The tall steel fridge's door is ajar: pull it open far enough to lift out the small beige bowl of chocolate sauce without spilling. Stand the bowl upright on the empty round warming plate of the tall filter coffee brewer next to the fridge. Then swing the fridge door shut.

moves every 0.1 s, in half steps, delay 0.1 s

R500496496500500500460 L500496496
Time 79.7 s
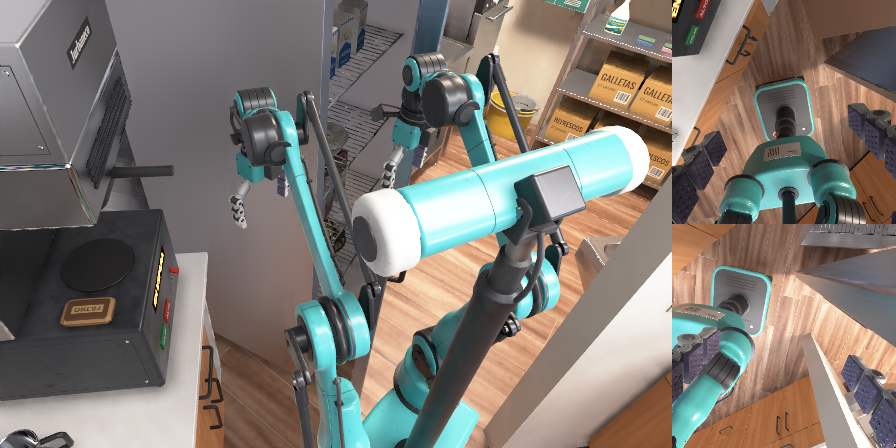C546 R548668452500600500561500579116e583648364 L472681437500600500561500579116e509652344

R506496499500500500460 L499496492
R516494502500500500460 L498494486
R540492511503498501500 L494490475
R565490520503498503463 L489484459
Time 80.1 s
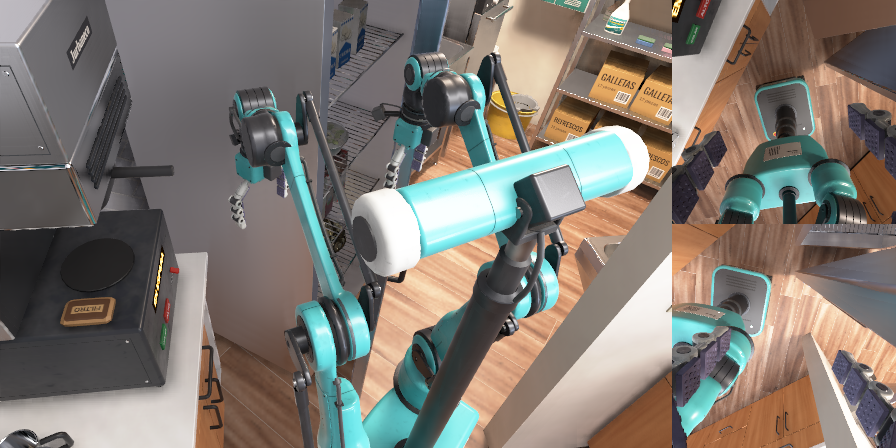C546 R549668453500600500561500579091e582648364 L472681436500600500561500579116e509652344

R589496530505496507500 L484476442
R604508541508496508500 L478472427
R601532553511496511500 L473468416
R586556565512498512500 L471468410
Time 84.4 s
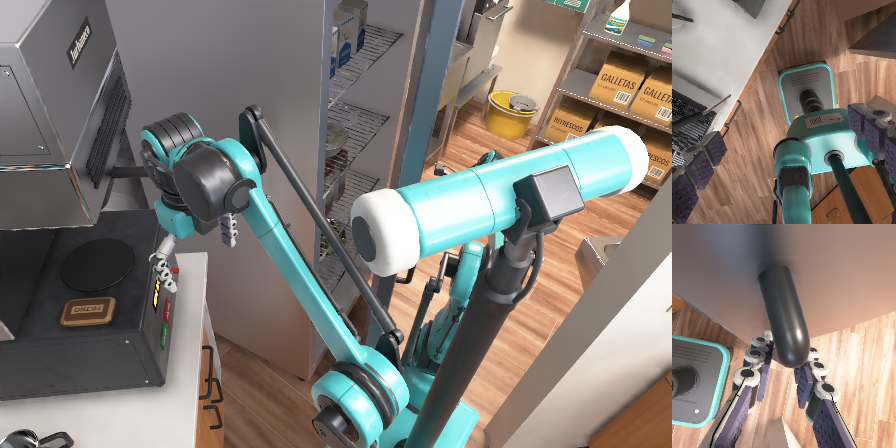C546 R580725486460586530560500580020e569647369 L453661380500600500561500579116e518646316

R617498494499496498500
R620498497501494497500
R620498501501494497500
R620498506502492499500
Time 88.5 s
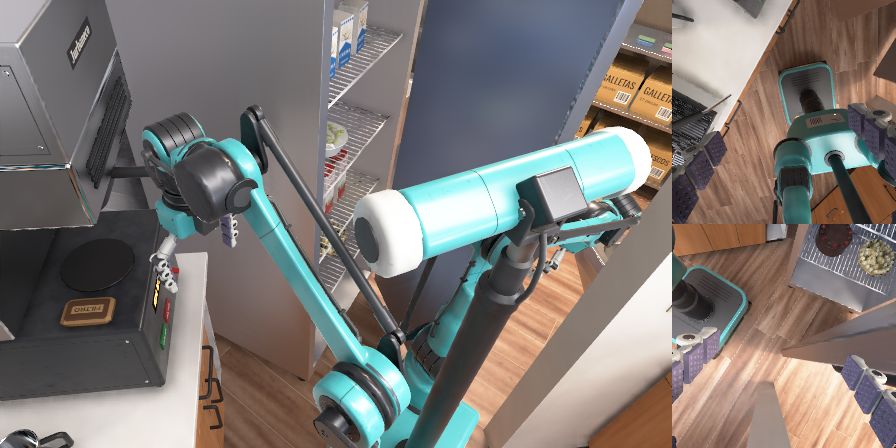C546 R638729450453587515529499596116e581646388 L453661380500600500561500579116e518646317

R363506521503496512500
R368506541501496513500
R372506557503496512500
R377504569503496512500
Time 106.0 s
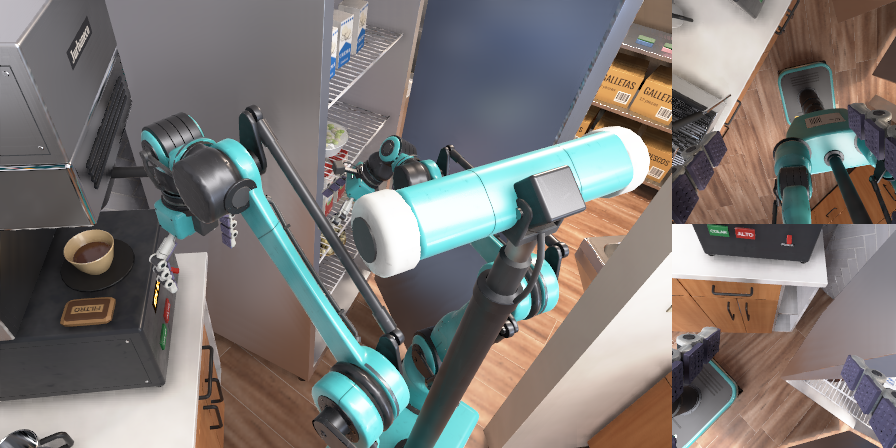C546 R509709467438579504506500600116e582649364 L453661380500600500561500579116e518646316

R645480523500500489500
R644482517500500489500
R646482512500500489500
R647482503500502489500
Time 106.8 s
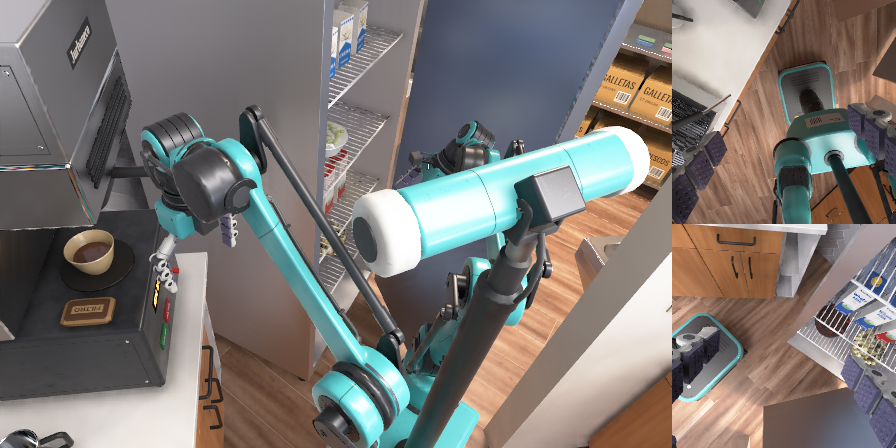C546 R556704470446584504507500600116e571649362 L453661380500600500561500579116e518646316

R643484468499506492500
R641486459499506492500
R641486453499506492500
R639488450499506492500
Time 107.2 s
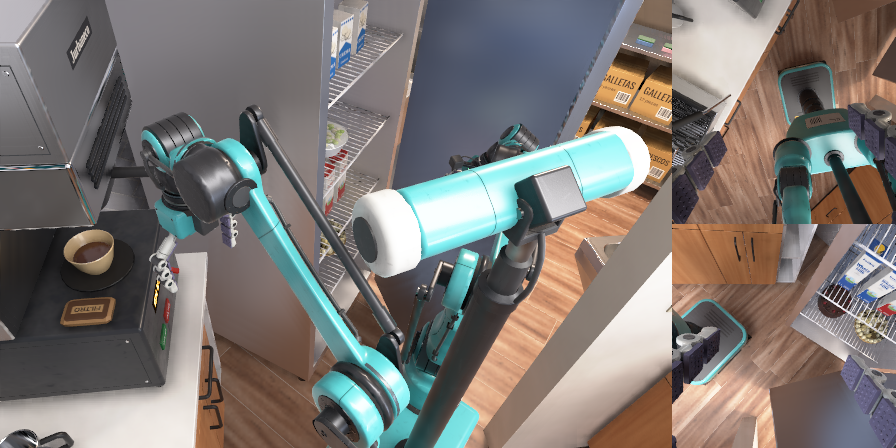C546 R580702465449586506511499599116e566649364 L453661380500600500561500579116e518646316

R639488448497508493500
R638490446497508493500
R638490446497508493500
R640490447497508493500
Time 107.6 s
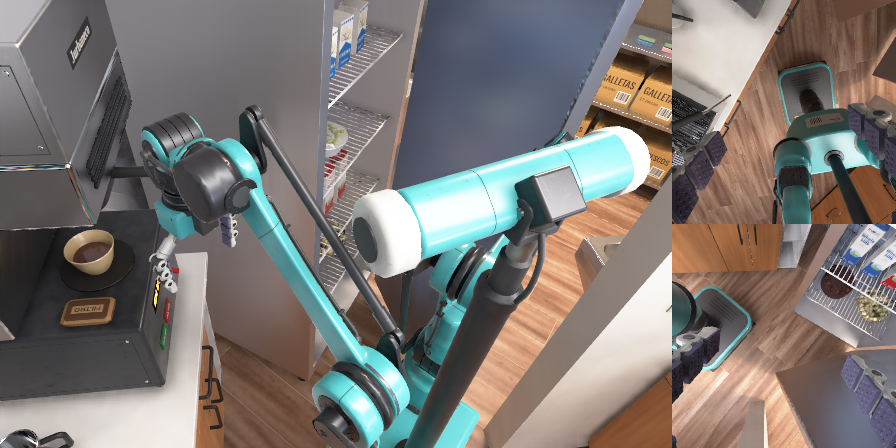C546 R602701456452587508515499599116e563648370 L453661380500600500561500579116e518646317

R641490453498508494500
R644490461498508494500
R645490473498508494500
R644490495498506494500
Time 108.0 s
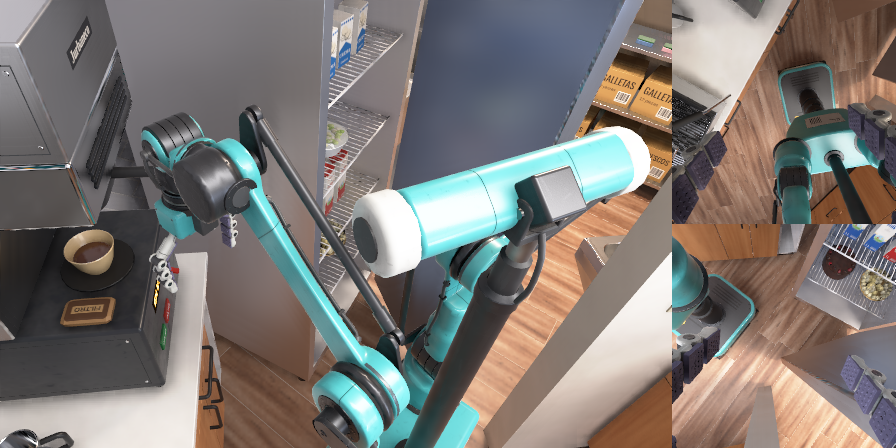C546 R625700449454588510520499598116e567646378 L453661380500600500561500579116e518646317

R641488520498506496500
R630488551
R618488578499504498500
R596490603500502500500
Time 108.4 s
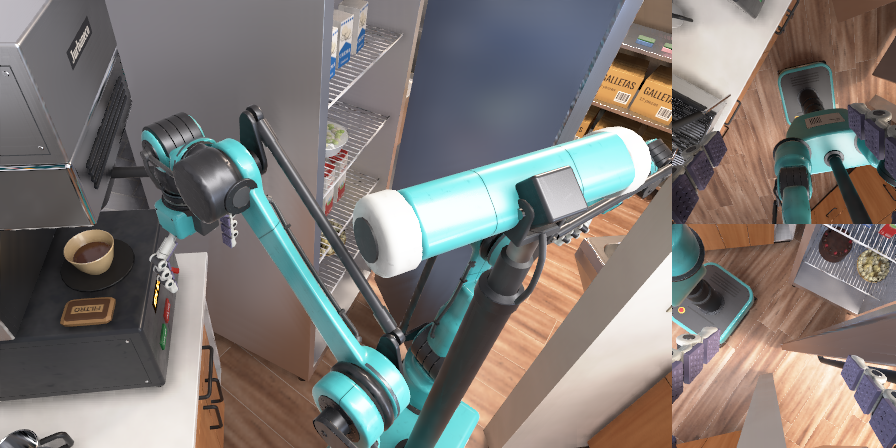C546 R648698453456589511523500597116e583646389 L453661380500600500561500579116e518646317

R576488618
R553488630502498504500
R537488634502498504500
R519490627502498506500
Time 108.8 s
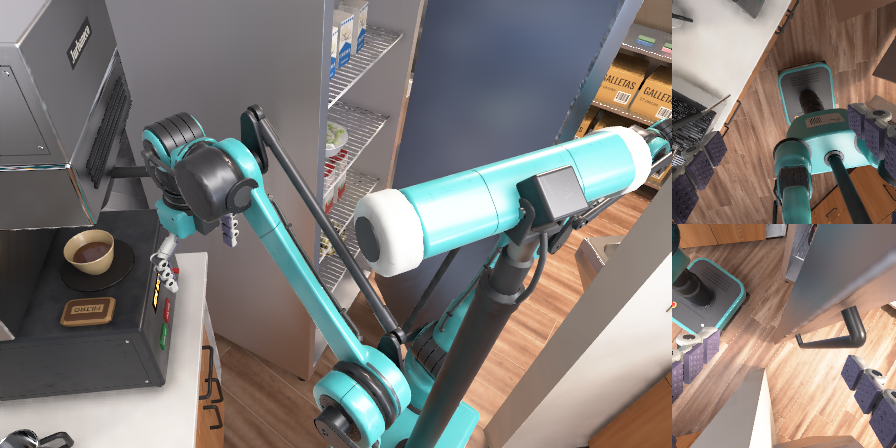C546 R660696473454588510523501597116e601652403 L453661380500600500561500579116e518646317

R507492614504498505500
R499494585504498505500
R496494556
R496494528
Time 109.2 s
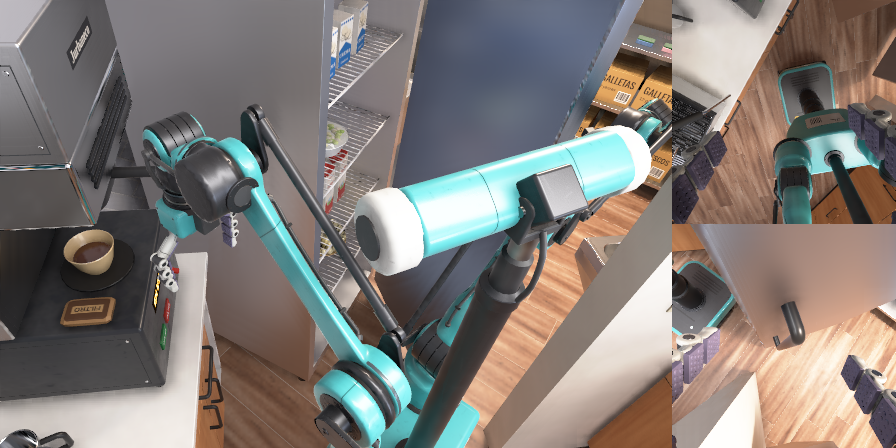C546 R662696491452587510521501598116e613661416 L453661380500600500561500579116e518646316

hold
hold
hold
hold
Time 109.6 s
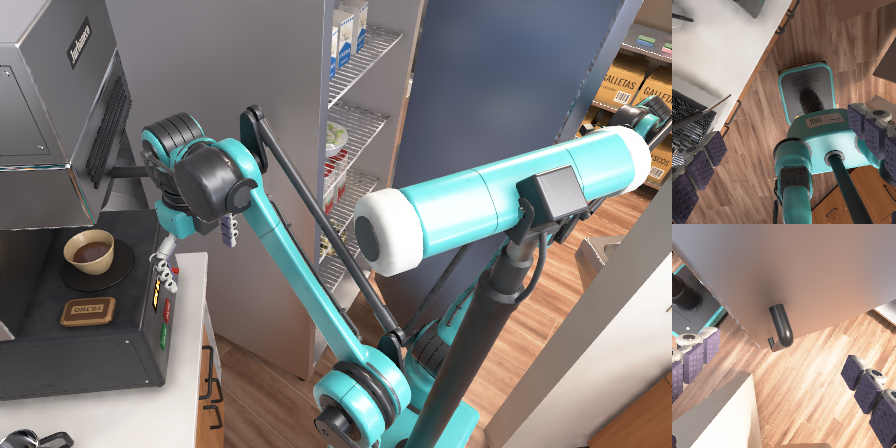C546 R662695494452587511521500598116e615663419 L453661380500600500561500579116e518646316

R497496497500500500460
R489496494500500500460
R476496489500500500460
R463496483500500500460
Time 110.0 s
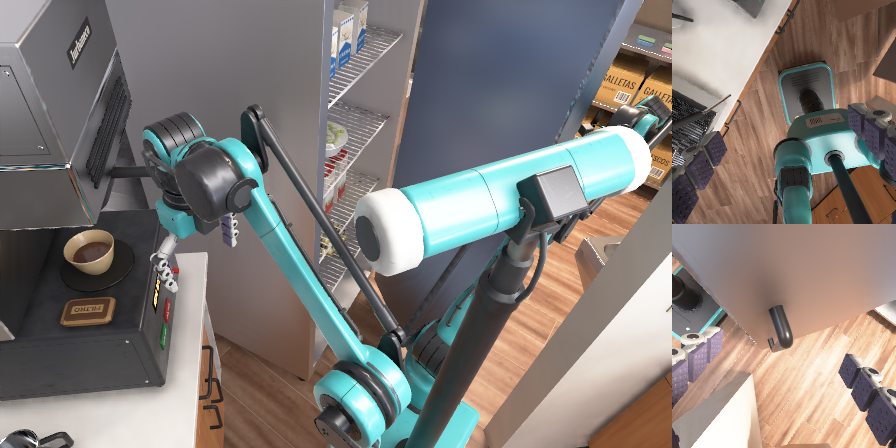C546 R661695494451587511521500598105e614663418 L453661380500600500561500579116e518646317

R453496481500500500460
R446496480501502502460
R435496475501502502460
R423496472500504500500
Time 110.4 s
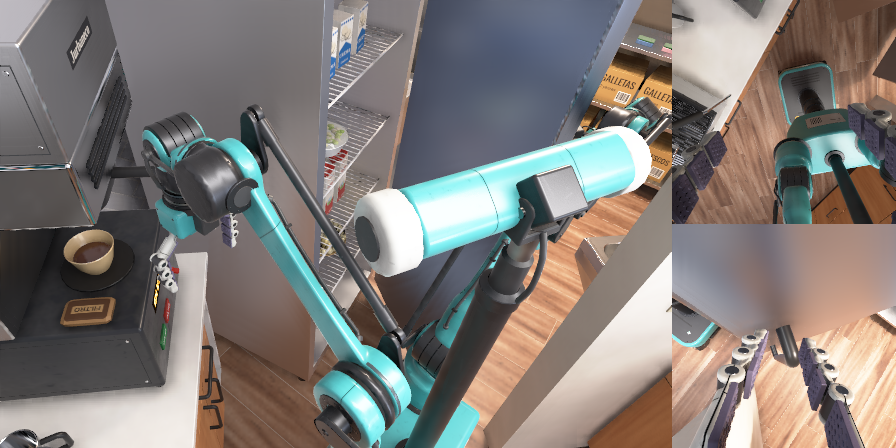C546 R653695491451587511522500598023e607658414 L453661380500600500561500579116e518646317

R404496469500506500500
R388494467500508500500
R377494467500510500500
R374496469500510500500
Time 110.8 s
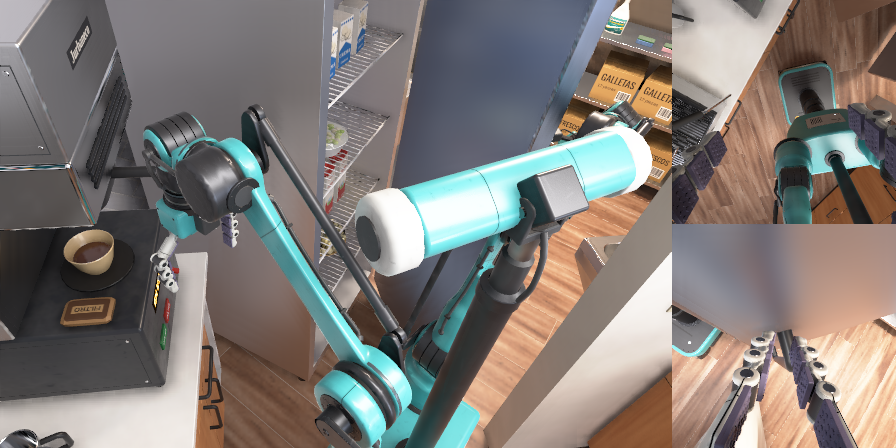C546 R637696487452587513526499597020e595650404 L453661380500600500561500579116e518646316

R374496473501510502500
R373496478499510503500
R373496482499510503500
R372496485499508503500
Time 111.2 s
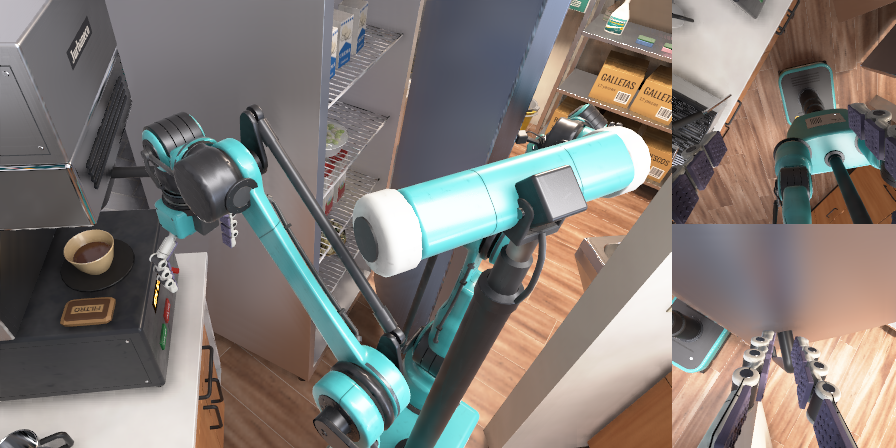C546 R616695483453587516531500595021e581646391 L453661380500600500561500579116e518646317

R371496487501508502500
R371496492501508502500
R370496496500510500500
R370496501500510500500
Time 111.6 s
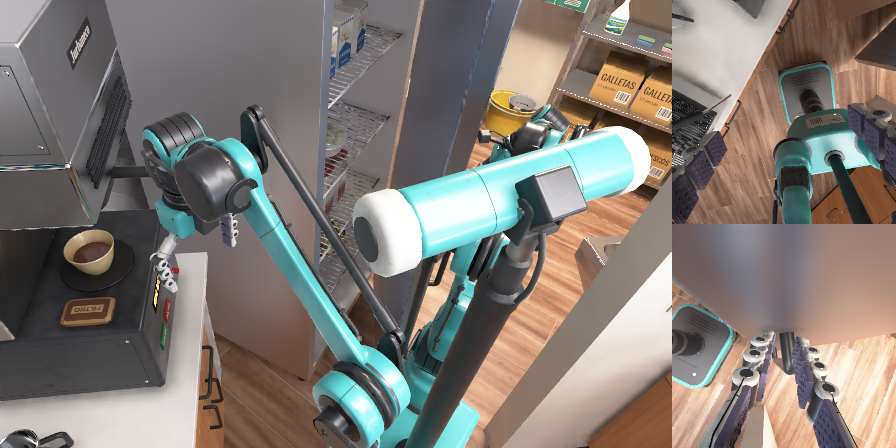C546 R594695482454587518536500593021e572646379 L453661380500600500561500579116e518646316

R371496507501510502500
R372496511501510502500
R372496515501510502500
R373496519501510502500
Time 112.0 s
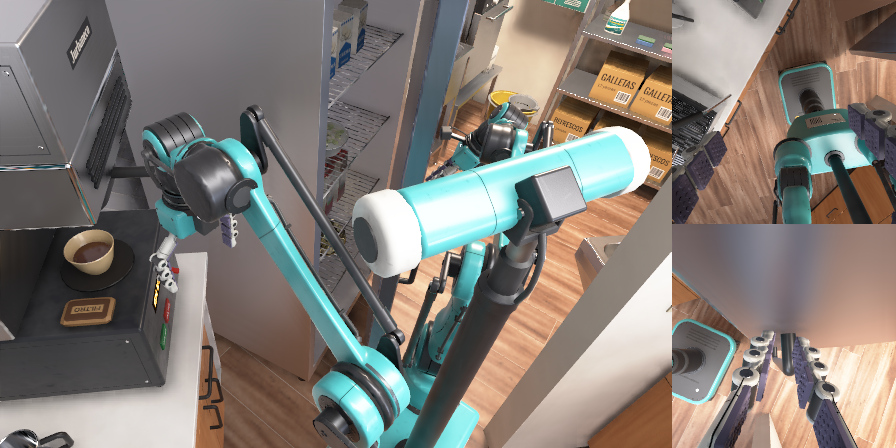C546 R572696484455587520542500591021e570647369 L453661380500600500561500579116e518646316

R373496523502510504500
R375496529502510504500
R385496531501508502500
R396496531501508502500
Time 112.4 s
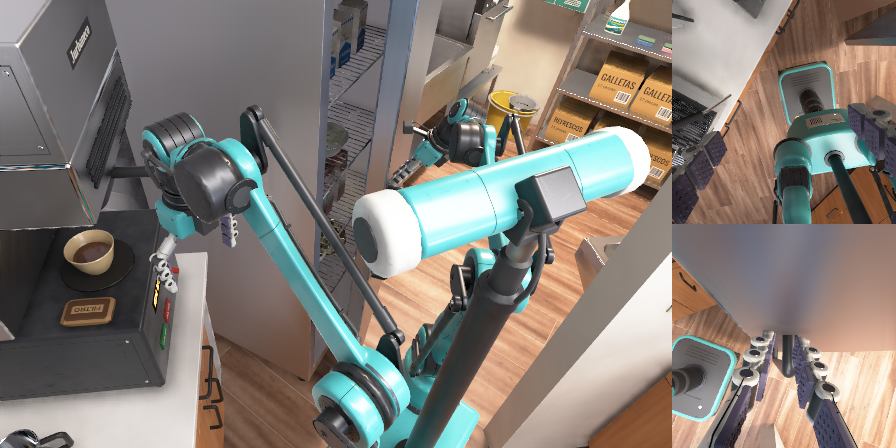C546 R551696488456587523547500588021e574648367 L453661380500600500561500579116e518646316

R412496529501506502500
R426496525503506501500
R438496524
R446496521501504502500
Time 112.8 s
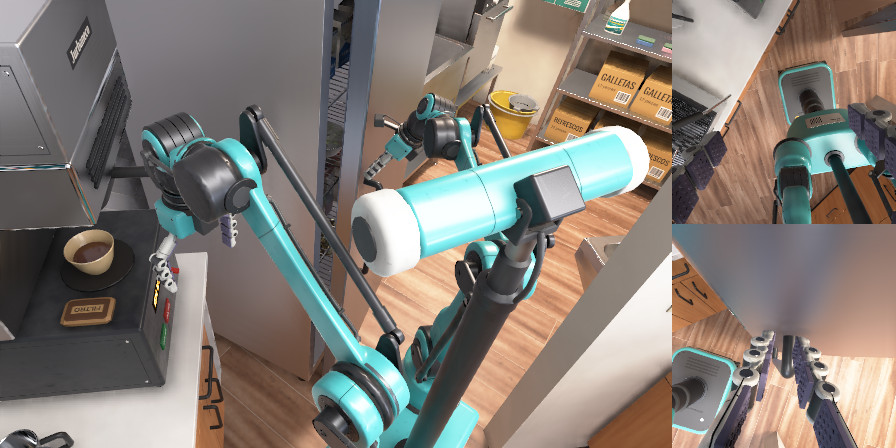C546 R536696493457587525550500586021e576647371 L453661380500600500561500579116e518646316

R452496520501504502500
R457496516501504502500
R467496514
R475496508
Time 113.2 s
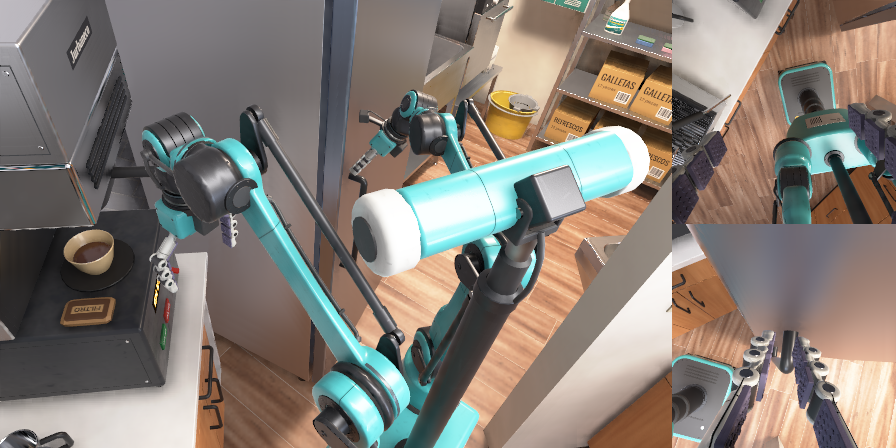C546 R528695497458587526552500585021e577646375 L453661380500600500561500579116e518646316

hold
hold
hold
R501496497500502500500
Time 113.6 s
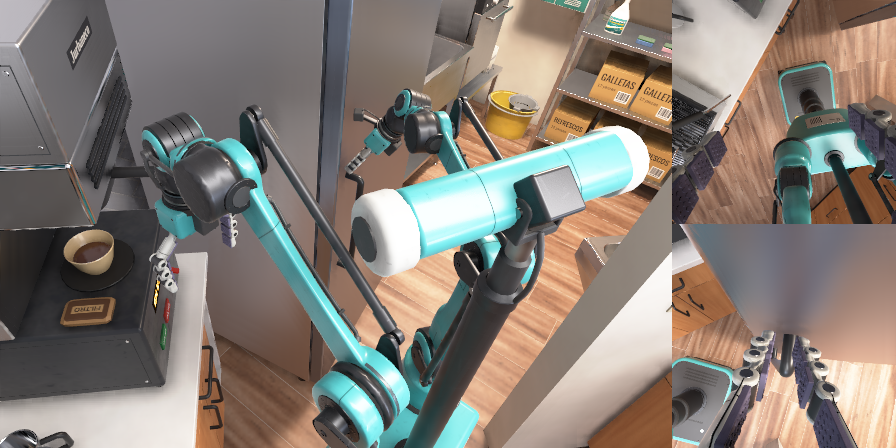C546 R525695498458587526552500585021e577646377 L453661380500600500561500579116e518646316

hold
hold
hold
R512496493499500498540
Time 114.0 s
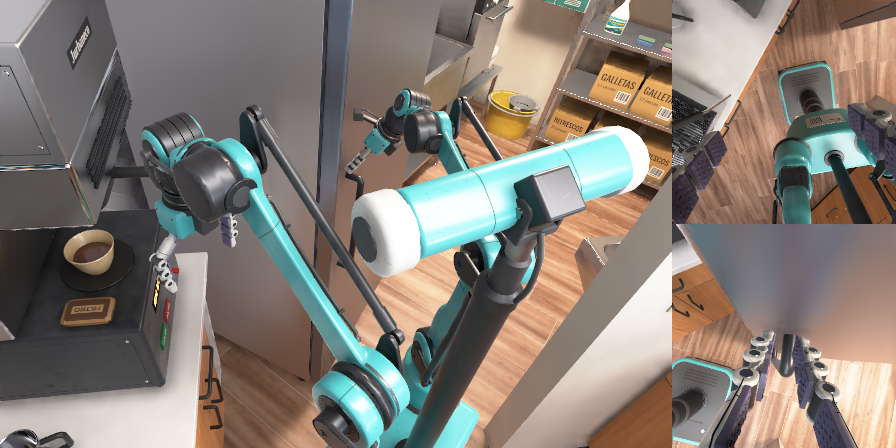C546 R525695498458587526553500585021e577646377 L453661380500600500561500579116e518646316

R524496485498500496540
R549498473495500493540
R571498461493500490531
R586498452492500486500
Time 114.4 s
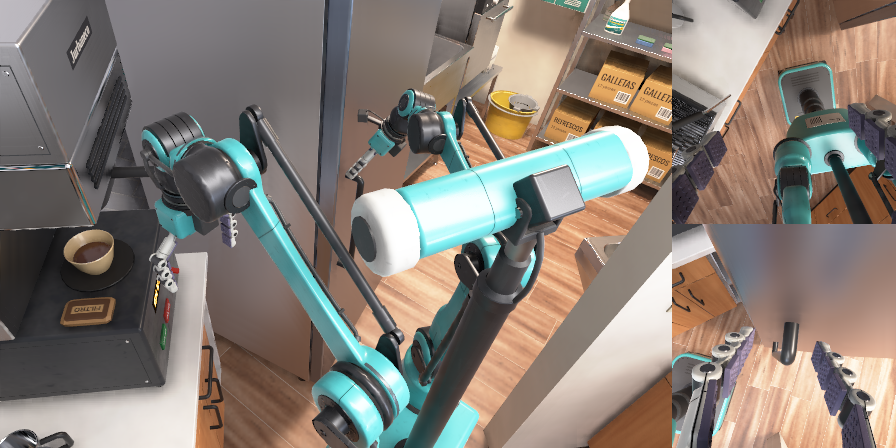C546 R530695496460588525553500585067e577646375 L453661380500600500561500579116e518646316

R588498452491500484500
R572498461492500486500
R551498472
R528498484
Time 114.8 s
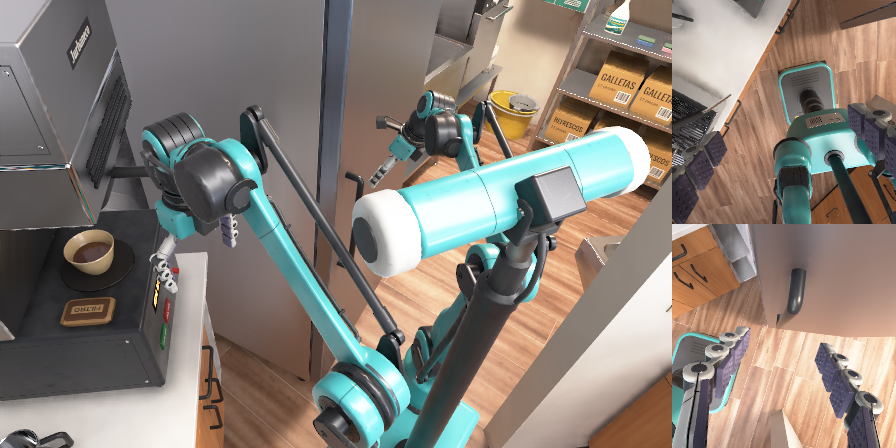C546 R543696489467592521553500585070e577647370 L453661380500600500561500579116e518646316

R514496492498500496500
R505496496
hold
hold
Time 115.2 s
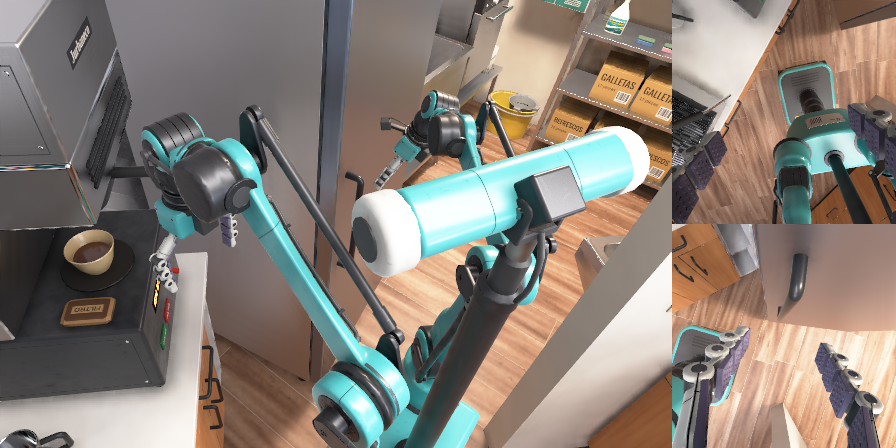C546 R546696488468593520553500585070e576647369 L453661380500600500561500579116e518646316

hold
hold
hold
hold
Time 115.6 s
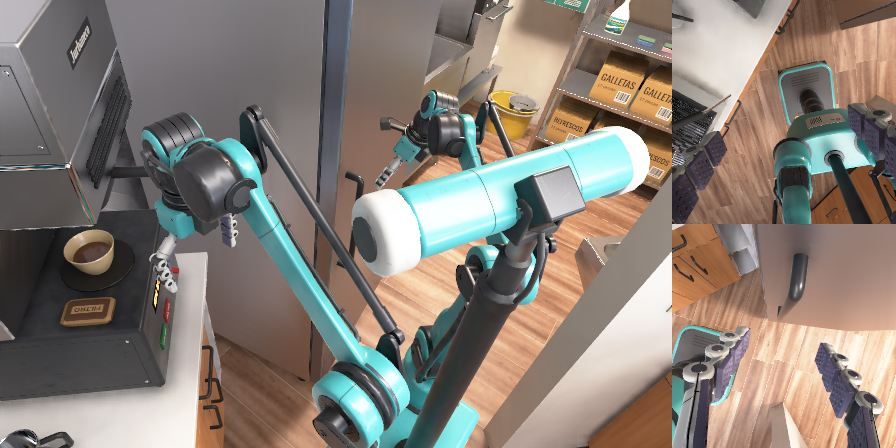C546 R546696488469593520553500585070e576647369 L453661380500600500561500579116e518646316

hold
hold
hold
hold
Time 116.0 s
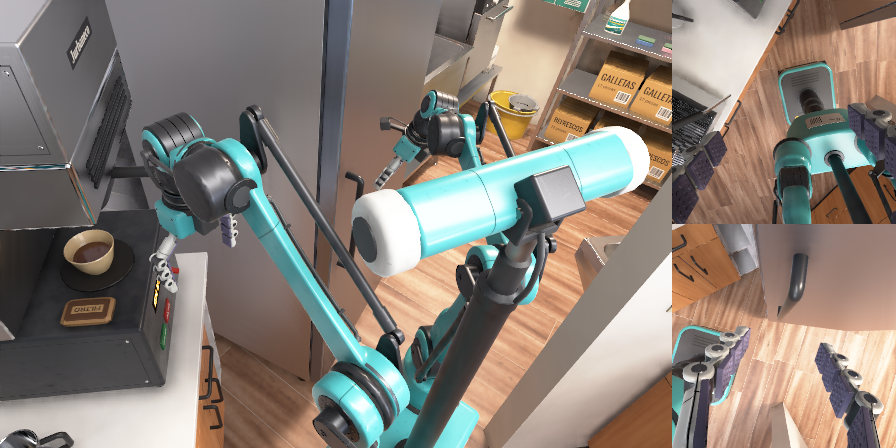C546 R546696488469593520553500585070e576647369 L453661380500600500561500579116e518646316

hold
hold
hold
hold
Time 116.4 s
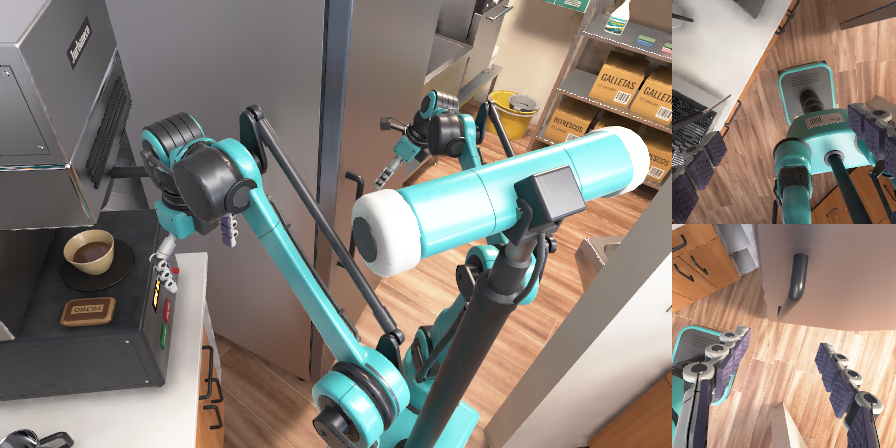C546 R546696488469593520553500585070e576647369 L453661380500600500561500579116e518646316

done
